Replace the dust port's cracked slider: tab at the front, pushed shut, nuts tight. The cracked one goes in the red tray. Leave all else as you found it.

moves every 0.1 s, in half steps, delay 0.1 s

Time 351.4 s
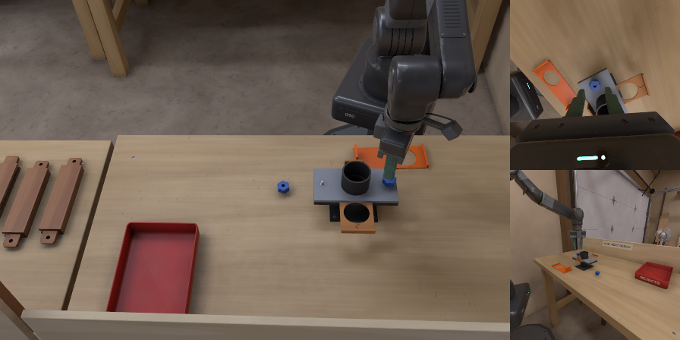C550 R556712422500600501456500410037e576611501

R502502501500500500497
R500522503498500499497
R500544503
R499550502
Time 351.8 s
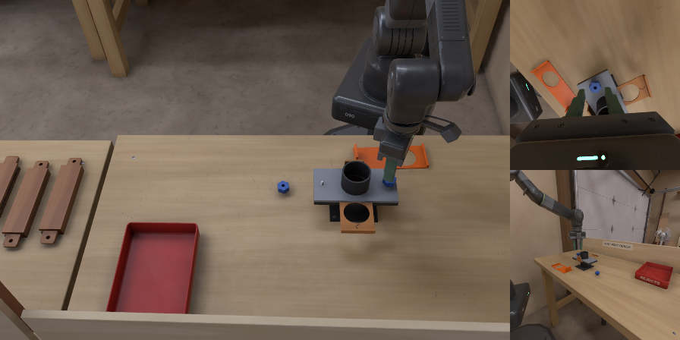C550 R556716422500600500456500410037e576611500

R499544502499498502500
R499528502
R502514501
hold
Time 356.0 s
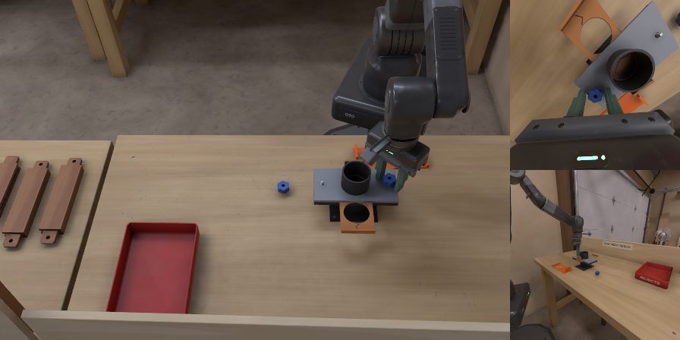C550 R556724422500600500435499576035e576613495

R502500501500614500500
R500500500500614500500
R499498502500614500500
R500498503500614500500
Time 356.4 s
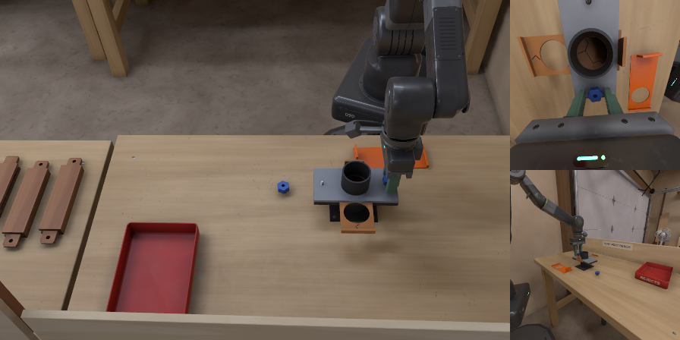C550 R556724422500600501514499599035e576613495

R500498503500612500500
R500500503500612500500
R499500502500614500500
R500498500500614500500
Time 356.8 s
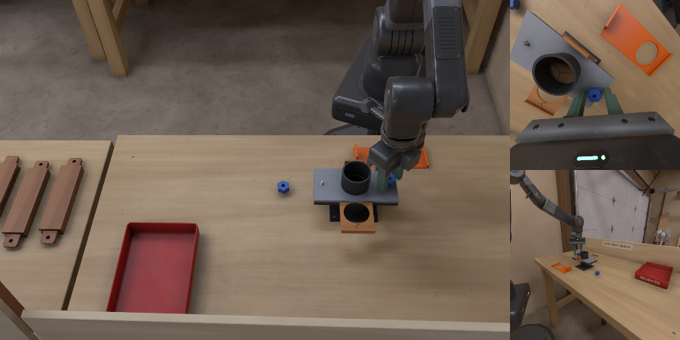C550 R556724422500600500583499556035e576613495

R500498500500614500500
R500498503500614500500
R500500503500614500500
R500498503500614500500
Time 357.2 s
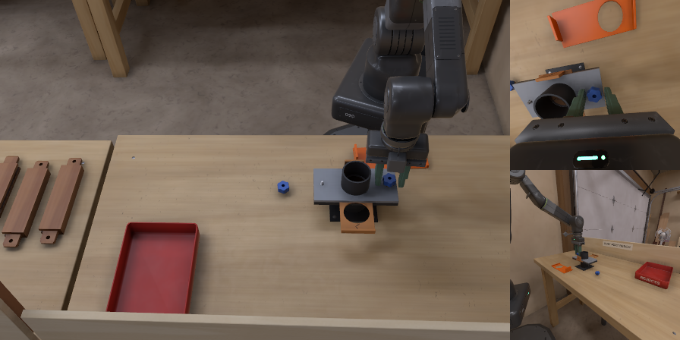C550 R556724422500600500597500474035e576613496

R502498501500614500500
R500498500500614500500
R499500502500614500500
R499500502500614500500
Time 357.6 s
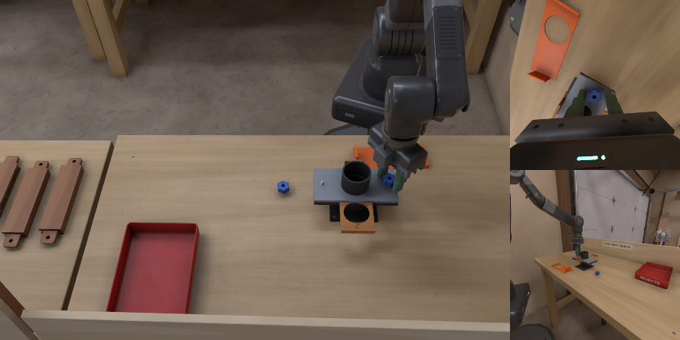C550 R556724422500600500545500411035e576613496

R500498503500612500500
R500498503500612500500
R500498503500614500500
R500500500499614502500
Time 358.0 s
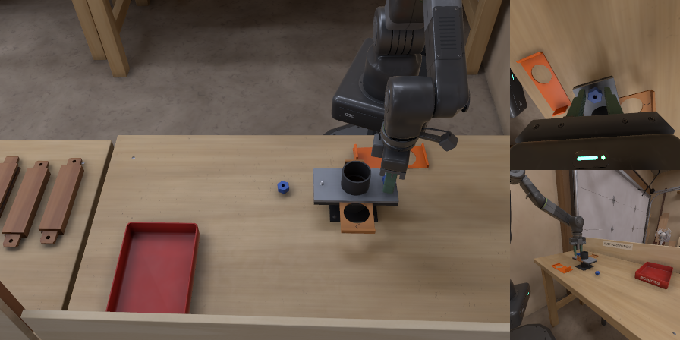C550 R556724422500600500463500407035e576613496

R500500500499606502465
R500500503498568499500
R500498503
R500498503500504500500
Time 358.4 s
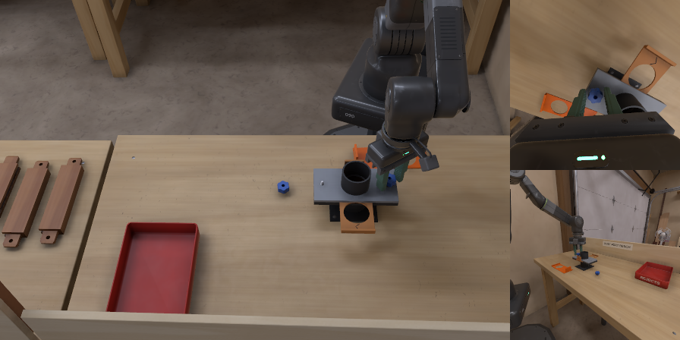C550 R556724422500600500411500453026e576613496

R500498503500492500500
R500498503500450500500
R500498503500404500500
R500498503500382500500
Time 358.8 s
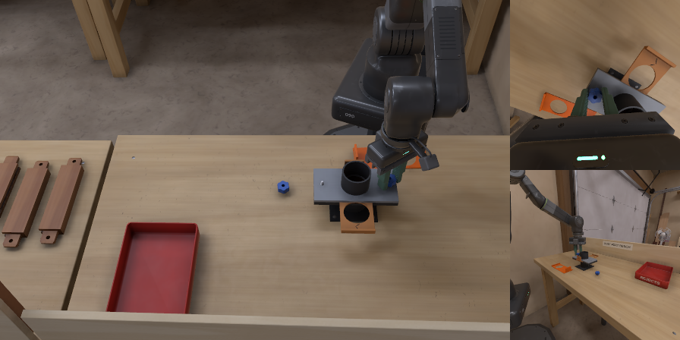C550 R556724422500600500418500442025e576613496

R500498503500380500500
R500498503500380500500
R499498502500380500500
R500498500500378500500
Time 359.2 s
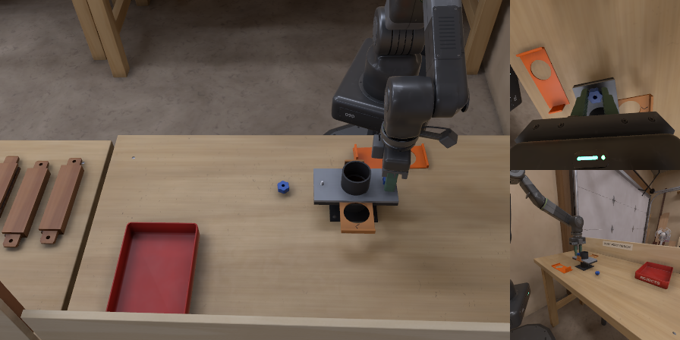C550 R556724422500600500492500400025e576613496

R500498500500378500500
R500498500500380500500
R500498500500380500500
R500498500500378500500
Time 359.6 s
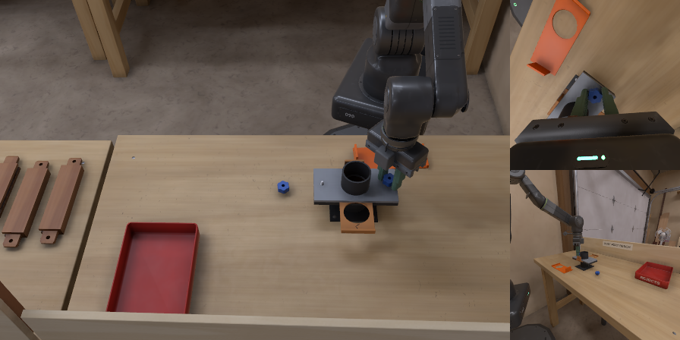C550 R556724422500600500573500432025e576613496

R500498500500378500500
R501498498498380499500
R501498498498380499500
R501498498500378500500
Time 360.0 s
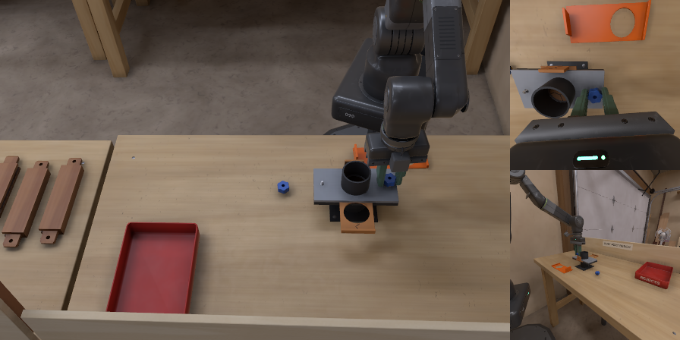C550 R556724422500600501599500515025e576613495

R503498500500378500500
R503498500500380500500
R503498500500380500500
R503498500501378498500
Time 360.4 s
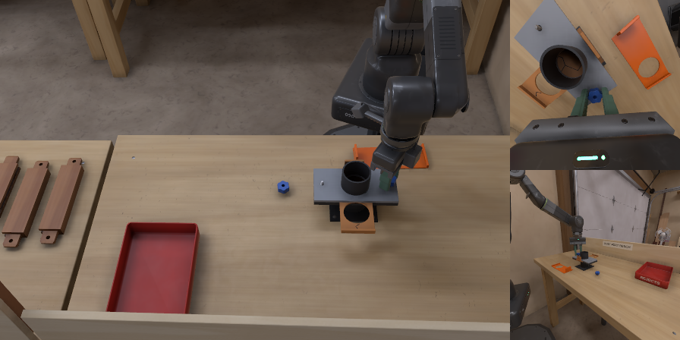C550 R555724422500600500550500586025e576613496

R503498500501378498500
R504496501500380500500
R504496501500380500500
R503496503500378500500
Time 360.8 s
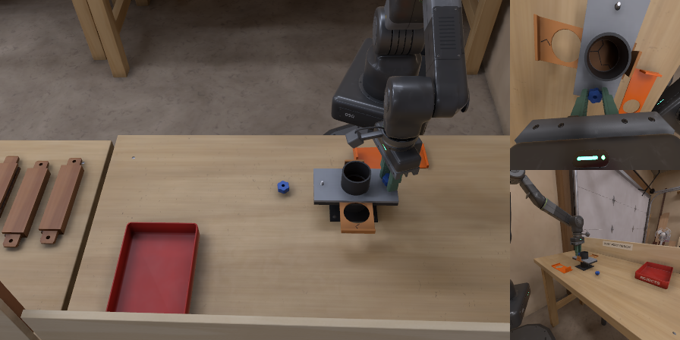C550 R555724422499600500464500593025e576613496

R503496503500386500510
R503496503500430500500
R503498503502474501500
hold
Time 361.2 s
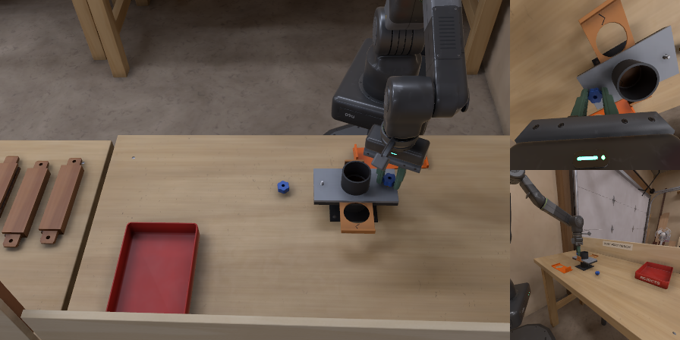C550 R555724422500600500410500544025e576613496

hold
hold
R499498502
hold
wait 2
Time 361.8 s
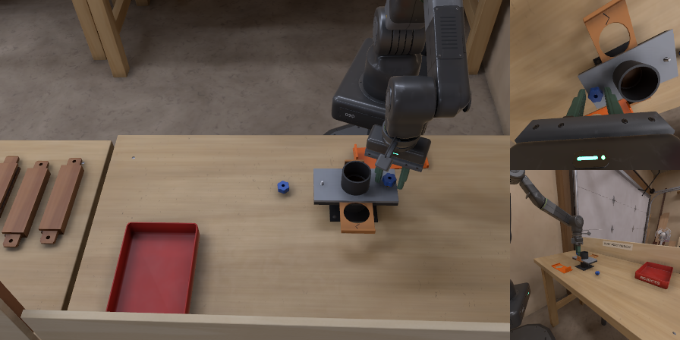C550 R556724422499600500409499542035e576613496

hold
R500498503498548499500
R500498503498594499500
R499500502500612500500
R500500500500614500500
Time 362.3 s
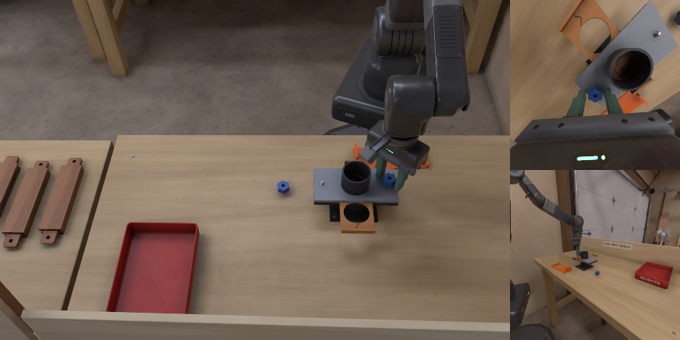C550 R556723422500600500436500577035e576613496

R502498501500614500500
R500498503500614500500
R500500503500614500500
R500500500500614500500
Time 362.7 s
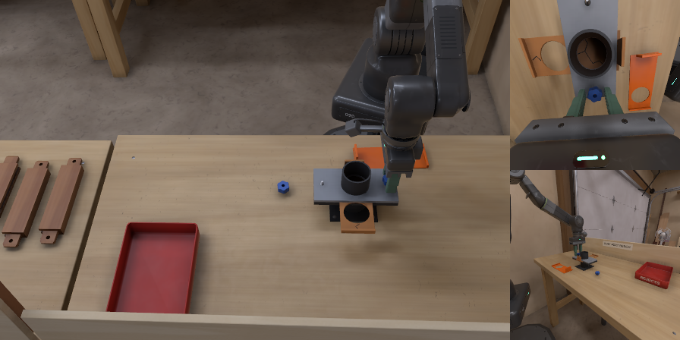C550 R556724422500600500515500599035e576613496

R500498500500612500500
R500498503500612500500
R500498503500614500500
R500500503500614500500
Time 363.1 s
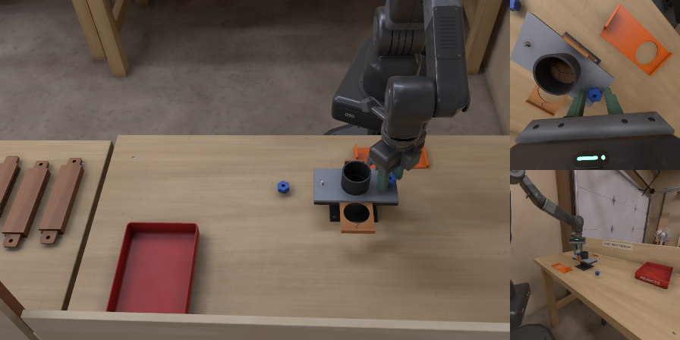C550 R556724422500600500584500555035e576613496

R500500500500614500500
R500498500500614500500
R500498503500614500500
R500498503500614500500
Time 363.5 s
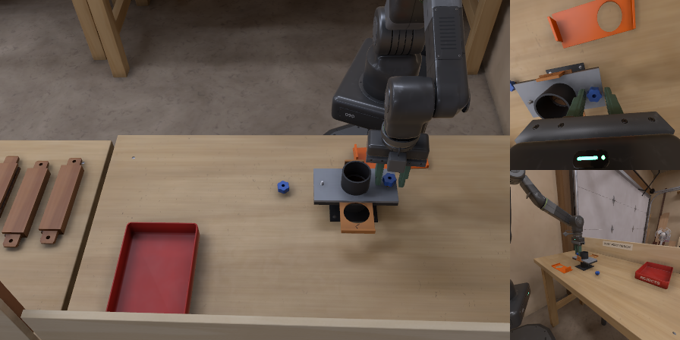C550 R556724422500600500596500473035e576613495

R499500502500614500500
R500500500500614500500
R500498503500614500500
R500498503499614502500
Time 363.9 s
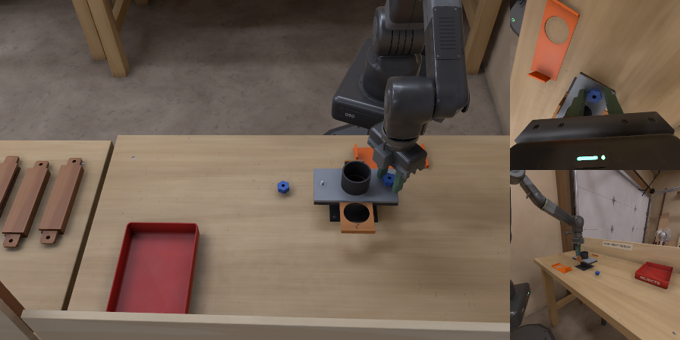C550 R556724422500600500544500410035e576613495

R499498502499614502500
R500498500498612499500
R502498501498612499500
R500500503500614500500
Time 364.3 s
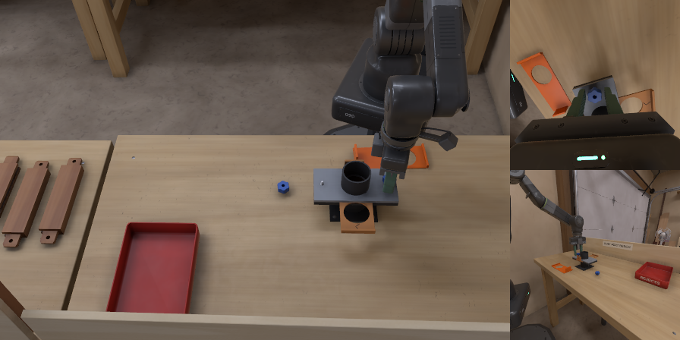C550 R556724422500600500462500407035e576613496

R500500503500614500500
R499498502500606500465
R499498502500568500500
hold
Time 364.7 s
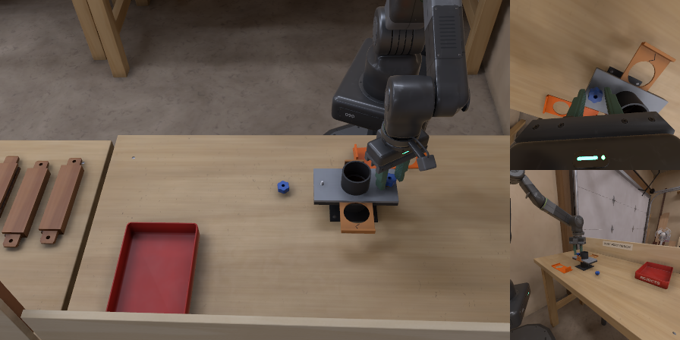C550 R556723422500600500408500461035e576613496

hold
hold
hold
R502500501500492500500
R502498501500450500500
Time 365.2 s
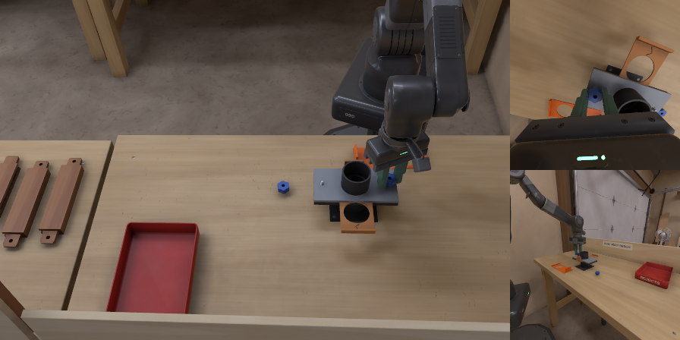C550 R556724422500600500406500465025e576613496

R502498501500406500500
R502498501500384500500
R502498501500380500500
R502498501500378500500
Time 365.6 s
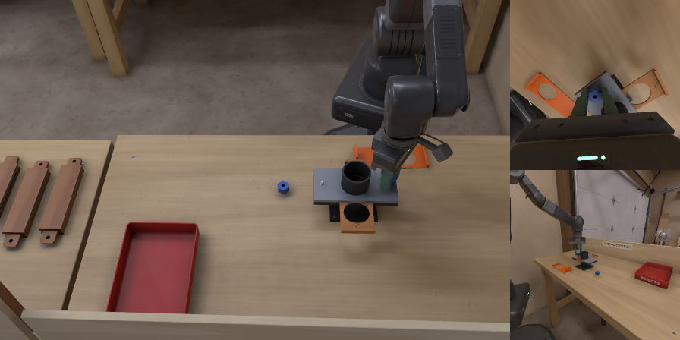C550 R556724422500600500450500414025e576613496

R502498501500378500500
R500498500500380500500
R500498500500380500500
R500498500500380500500
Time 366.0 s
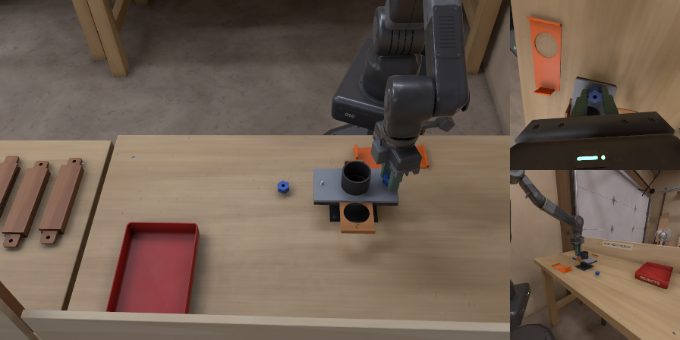C550 R556724422500600500536500407025e576613496

R500498500500378500500
R500498500500378500500
R500498500500380500500
R500498500500380500500
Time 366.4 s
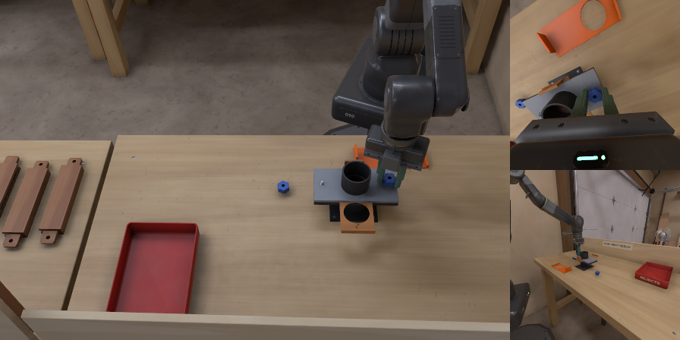C550 R556723422500600500596500470025e576613496

R503498500500378500500
R503498500500378500500
R503498500500380500500
R503498500500380500500
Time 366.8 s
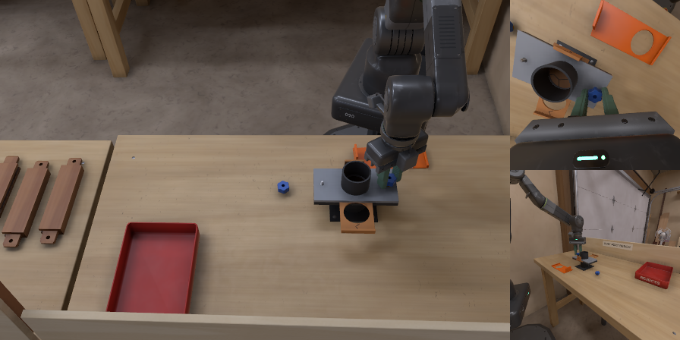C550 R555723422500600500583500556025e576613496

R503498500500380500500
R503498500500378500500
R503498500500378500500
R502498501500380500500
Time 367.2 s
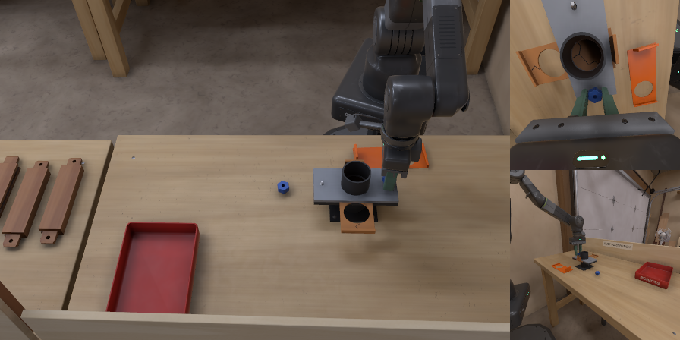C550 R555723422500600500508500600025e576613496

R502498501500380500500
R502498501500378500500
R502498501500386500510
R503498503500430500500
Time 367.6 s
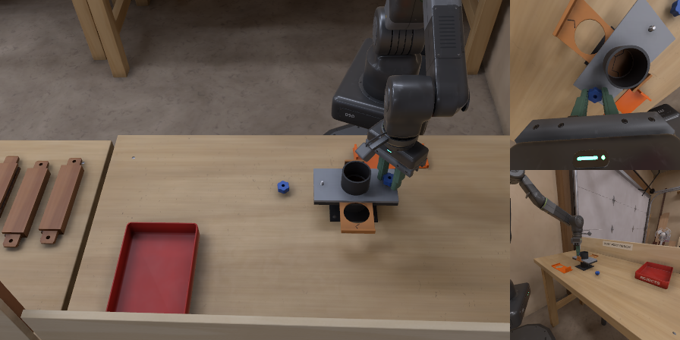C550 R555723422500600500427500569025e576613496

R503498503500474500500
hold
R500498500500508500500
R499498502500548500500
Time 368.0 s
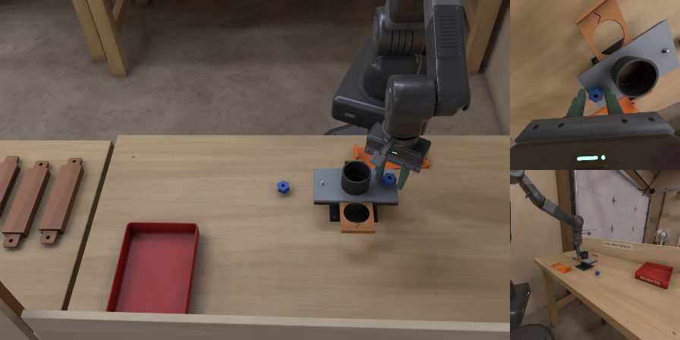C550 R556723422500600500415500552035e576613496

R499500502500590500500
R500500503500610500500
R500500503500614500500
R500498503500614500500
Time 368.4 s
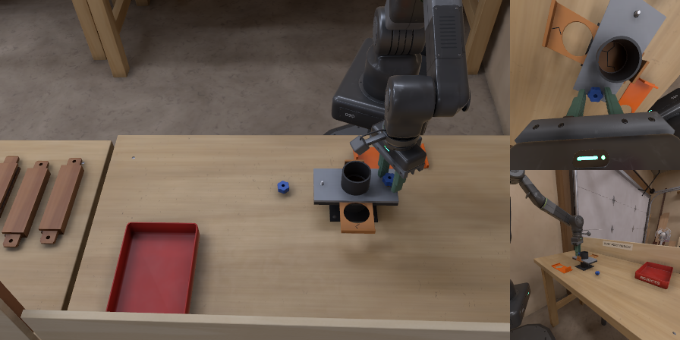C550 R556723422500600500464500593035e576613496

R500498500500614500500
R500498500500614500500
R500500503500614500500
R500498503500614500500
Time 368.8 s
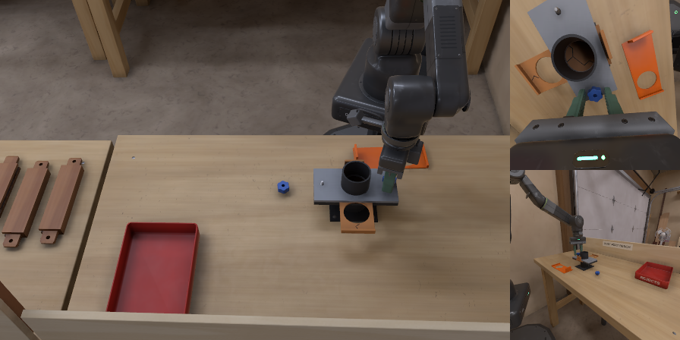C550 R556723422500600500546500589035e576613496

R499498502500614500500
R500498500500614500500
R502500501500614500500
R500500503500612500500
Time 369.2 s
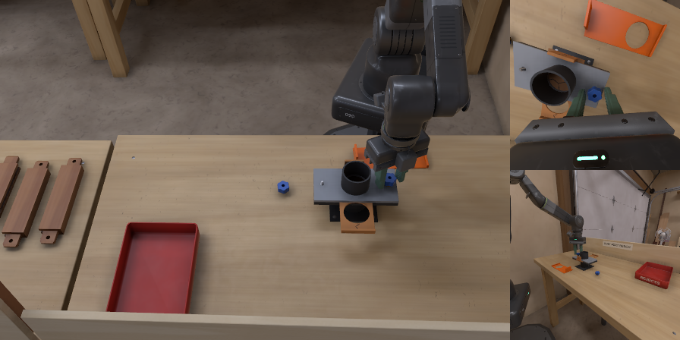C550 R556723422500600500597500524035e576613496

R500500503500612500500
R499498502500614500500
R500498500498614499500
R500498500498614499500
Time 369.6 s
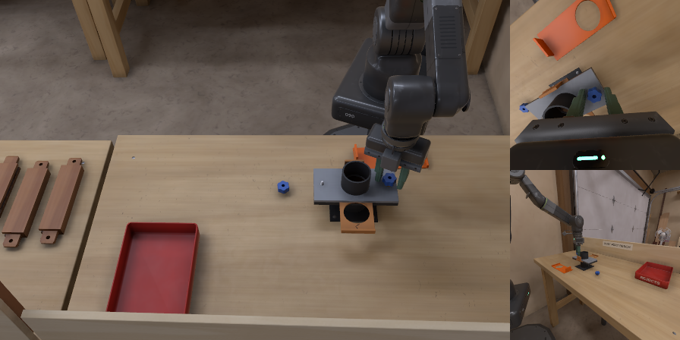C550 R556723422500600500583500444035e576613496

R500498503500614500500
R500498503500614500500
R500500503500614500500
R499500502500614500500
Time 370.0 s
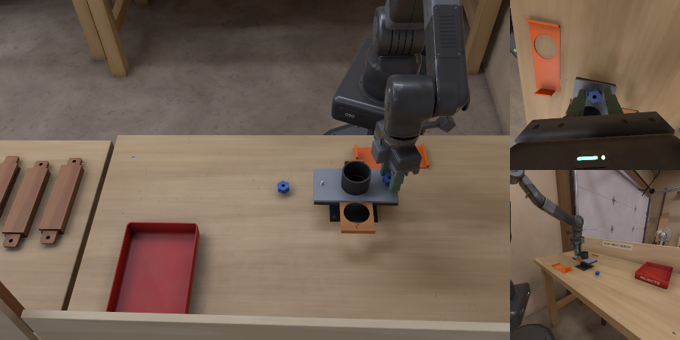C550 R556723422500600500513500401035e576613496

R499498502500614500500
R500498500500614500500
R502498501500614500500
R500500503500612500500
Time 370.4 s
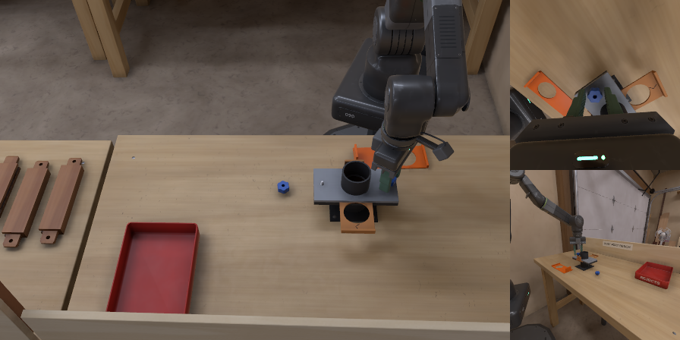C550 R556723422500600500434500425035e576613496

R500500503499606502500
R499498502499568502500
hold
hold
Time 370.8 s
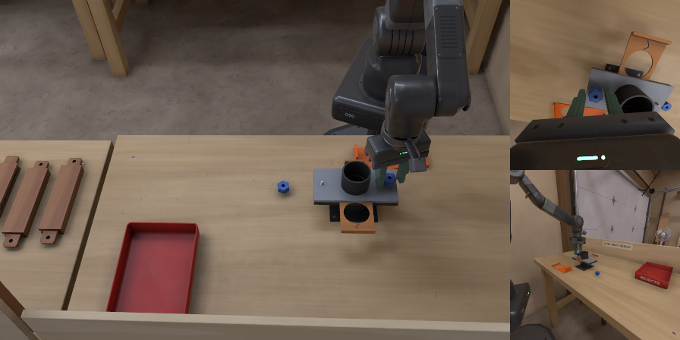C550 R556723422499600500403499476035e576613496

hold
R502500501500500500465
hold
hold
R499498502
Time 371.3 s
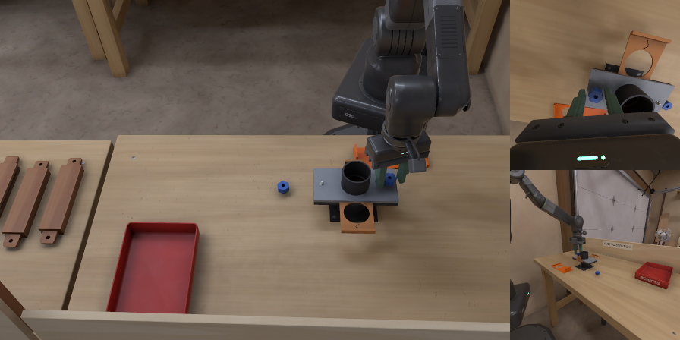C550 R556723422499600500403499477030e576613496

hold
hold
R500498503500472500500
R500498503500426500500
R500498503500392500500
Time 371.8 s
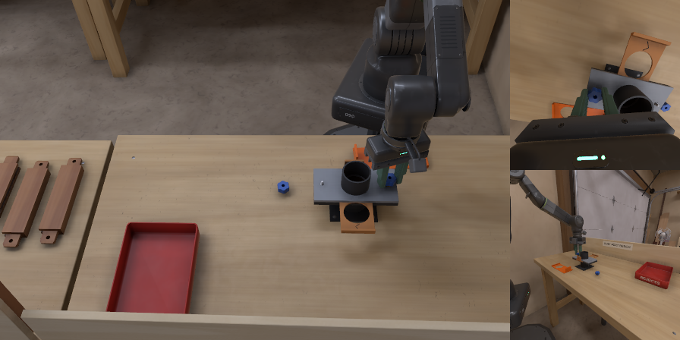C550 R556723422499600500405499469025e576613496

R500498503501380498500
R500498503501380498500
R500498503500380500500
R500498503500380500500
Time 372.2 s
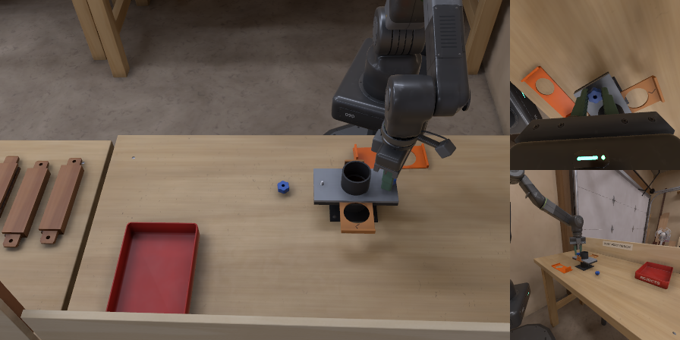C550 R556723422500600499460499409025e576613496

R499498502500378500500
R500498500500378500500
R500498500500380500500
R500498500500380500500
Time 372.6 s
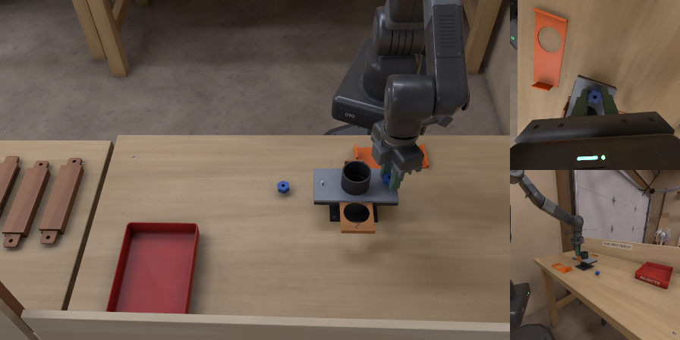C550 R556723422500600500546499411025e576613496

R500498500500378500500
R500498500500378500500
R500498500500380500500
R501498498500380500500
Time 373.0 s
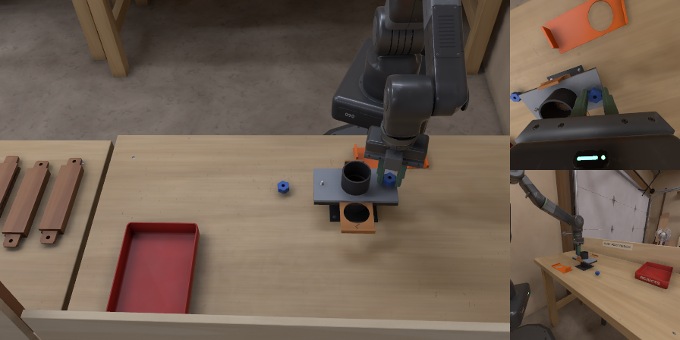C550 R556723422501600500598499481025e576613496

R501498498500378500500
R501498498500378500500
R503498500500380500500
R503498500500380500500
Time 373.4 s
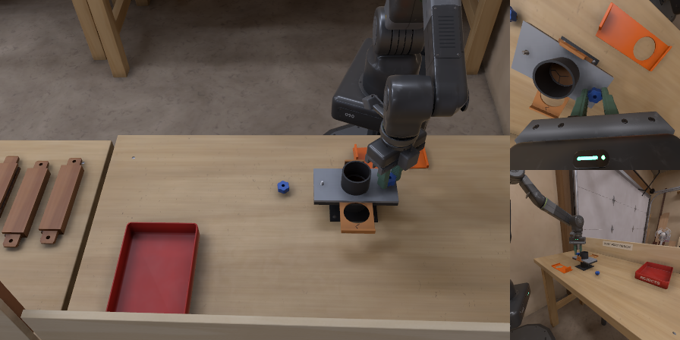C550 R555723422500600501576500565025e576613496

R503498500500378500500
R503498500500378500500
R503498500500380500500
R504498501500380500500
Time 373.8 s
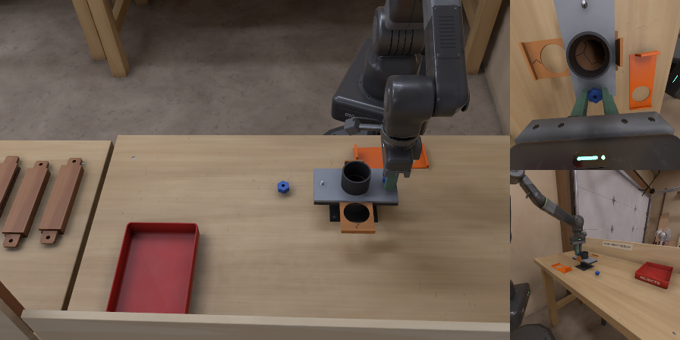C550 R555723422500600500497500600025e576613496

R504498501500378500500
R503498503500406500510
R503498503500454500500
hold
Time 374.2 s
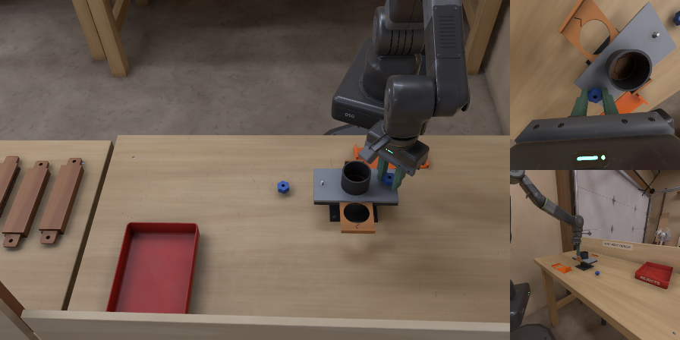C550 R555723422499600500425500566025e576613496

hold
R502498501500500500500
hold
R499498502500526500500
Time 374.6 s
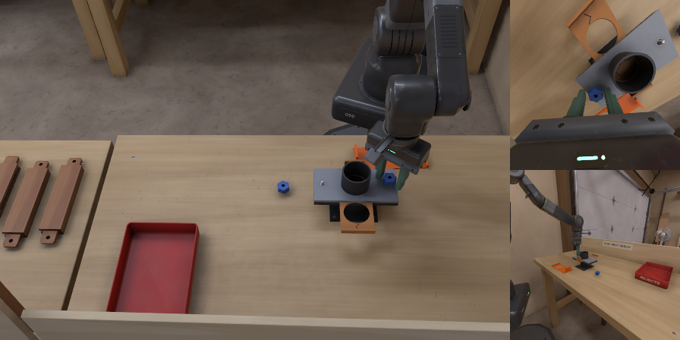C550 R556723422500600500421500561035e576613496

R500498503500572500500
R500498503500604500500
R502500501500614500500
R500500500500614500500
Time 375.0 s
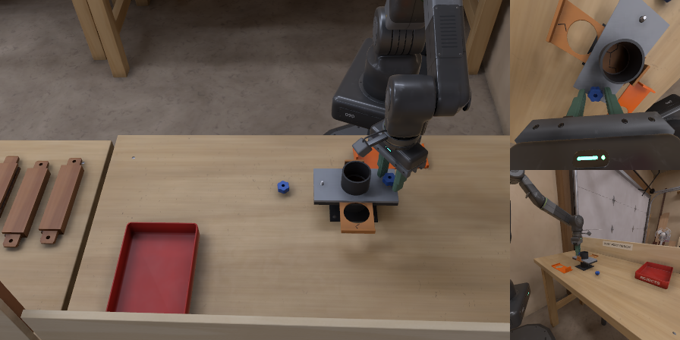C550 R556723422500600500456499590035e576613496

R499500502500616500500
R500498503500616500500
R500498503500616500500
R500498503500614500500
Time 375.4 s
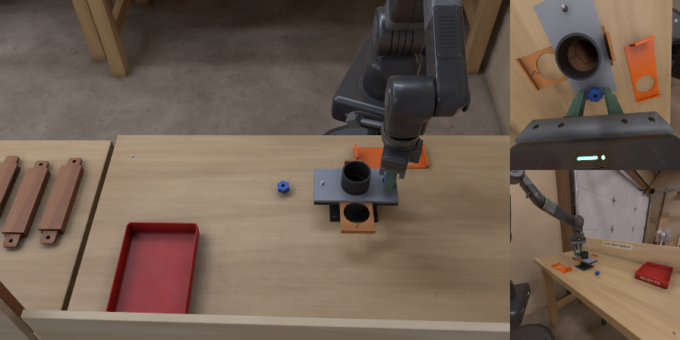C550 R556723422500600501539499592035e576613496

R499500502500614500500
R500500500500616500500
R500498500500616500500
R500498503500616500500
